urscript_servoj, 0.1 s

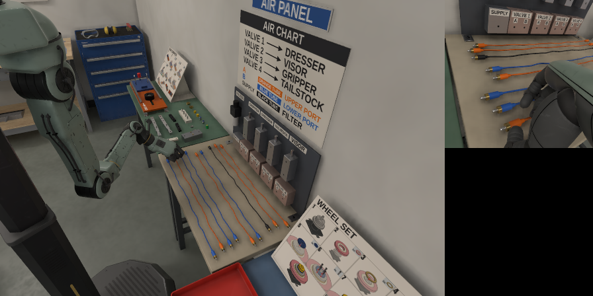R joints -31 -2 101 -44 -86 106, 539 103 18, 38 9 -92, 36 -93 6, 20, tips 22 29 129, 23 83 130, 8 52 90, -13 48 80. Torso joints 744. Base. Camera -123 -789 889, 61 52 -60, 65 -76 1
servoj([-0.5488, -0.0392, 1.7628, -0.7621, -1.4947, 1.8474])
rq_move(211)
set_thumb([0.022, 0.029, 0.129])
set_index([0.023, 0.083, 0.130])
set_middle([0.008, 0.052, 0.090])
set_ring([-0.013, 0.048, 0.080])
set_torso([0.744])
set_base([0.000, 0.000, 0.0000])

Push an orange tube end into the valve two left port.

servoj([-0.5532, -0.0337, 1.7242, -0.7789, -1.4759, 1.8802])
set_base([0.000, 0.000, 0.0001])
